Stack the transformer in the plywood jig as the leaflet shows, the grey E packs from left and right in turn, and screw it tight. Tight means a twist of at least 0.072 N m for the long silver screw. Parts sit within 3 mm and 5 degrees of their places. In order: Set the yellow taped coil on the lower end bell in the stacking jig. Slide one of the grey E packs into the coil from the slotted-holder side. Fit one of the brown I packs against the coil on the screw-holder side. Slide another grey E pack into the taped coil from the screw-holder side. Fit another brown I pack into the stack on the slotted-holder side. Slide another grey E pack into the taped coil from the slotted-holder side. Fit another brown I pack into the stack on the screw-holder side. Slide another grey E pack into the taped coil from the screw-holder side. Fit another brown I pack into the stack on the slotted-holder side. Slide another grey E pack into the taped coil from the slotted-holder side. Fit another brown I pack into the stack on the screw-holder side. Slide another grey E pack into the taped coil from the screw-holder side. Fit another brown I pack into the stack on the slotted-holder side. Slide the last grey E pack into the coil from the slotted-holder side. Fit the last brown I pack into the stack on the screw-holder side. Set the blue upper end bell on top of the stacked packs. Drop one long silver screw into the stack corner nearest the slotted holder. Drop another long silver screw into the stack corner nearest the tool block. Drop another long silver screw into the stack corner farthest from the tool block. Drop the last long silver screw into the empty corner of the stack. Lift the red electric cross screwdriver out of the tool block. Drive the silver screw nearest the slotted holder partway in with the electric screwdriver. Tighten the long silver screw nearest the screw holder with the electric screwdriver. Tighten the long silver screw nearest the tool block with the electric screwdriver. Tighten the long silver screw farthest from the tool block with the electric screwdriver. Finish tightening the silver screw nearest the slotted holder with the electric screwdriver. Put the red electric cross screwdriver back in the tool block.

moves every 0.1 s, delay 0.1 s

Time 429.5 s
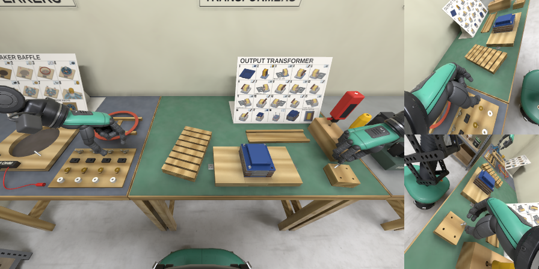C547 R622606323501600501400501500018t515530625i523564625m506563626r491540566l478539559e627541248 L436586322512598488429500429026t515482625i515425626m506457574r490460566l478461560e384570240 E500542

R500509500
R500510500499501500500
R500510499
R500509499
